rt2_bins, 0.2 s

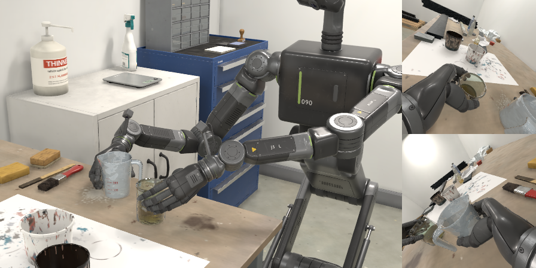R 601 -416 50, 51 79 -35, 84 -54 0, 81, tips 16 0 124, 20 102 125, 4 90 126, -12 92 122, -28 94 107. L 669 -240 78, 13 -84 -53, -99 -15 0, 67, tips 16 -10 125, 21 -92 127, 5 -91 126, -12 -89 121, -27 -90 109. Camera 1639 447 658, -82 -46 -33, -50 86 3

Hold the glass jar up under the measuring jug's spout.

0 128 128 128 128 128 128 72 127 105 129 128 136 126 128 134 129 128 127 128 128 129 128 128 128 128 128 128 128 110 128 149 130 128 122 127 128 118 128 128 125 128 128 127 128
